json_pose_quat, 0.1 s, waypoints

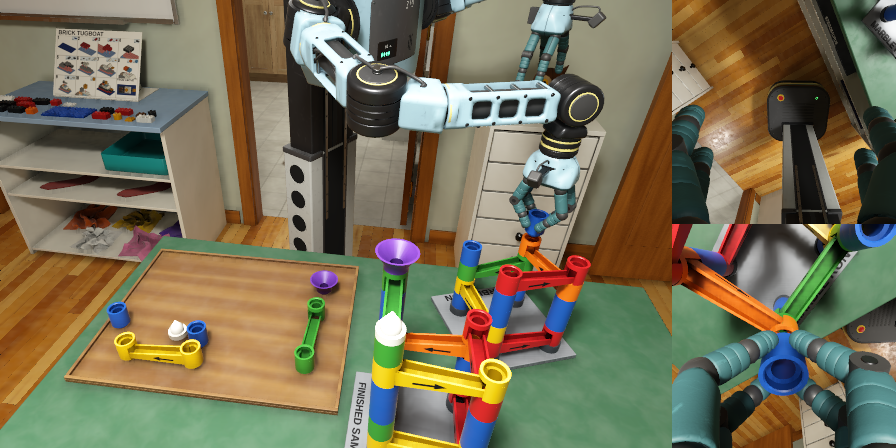R 556 -165 211, 0 0 -100, -100 5 0, 7, tips 19 -11 130, 19 11 130, -19 11 130, -19 -12 130. L 423 102 395, 0 0 -100, 0 -100 0, 112, tips 19 66 131, 19 -66 131, -19 -66 131, -19 66 131. Base. Camera 714 -937 661, -53 65 -55, 77 64 1
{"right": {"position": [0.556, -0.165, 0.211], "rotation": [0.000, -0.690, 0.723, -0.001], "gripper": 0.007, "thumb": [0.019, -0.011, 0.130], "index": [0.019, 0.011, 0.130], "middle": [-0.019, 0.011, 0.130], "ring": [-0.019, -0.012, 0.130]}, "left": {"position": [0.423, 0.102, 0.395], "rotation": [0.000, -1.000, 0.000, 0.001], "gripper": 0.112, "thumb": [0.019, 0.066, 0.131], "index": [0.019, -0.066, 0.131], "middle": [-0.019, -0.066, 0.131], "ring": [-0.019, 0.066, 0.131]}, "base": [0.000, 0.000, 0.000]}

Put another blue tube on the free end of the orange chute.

{"right": {"position": [0.555, -0.165, 0.195], "rotation": [0.001, -0.694, 0.720, -0.001], "gripper": 0.000, "thumb": [0.018, -0.006, 0.127], "index": [0.020, 0.001, 0.126], "middle": [-0.018, 0.001, 0.126], "ring": [-0.018, -0.001, 0.126]}}
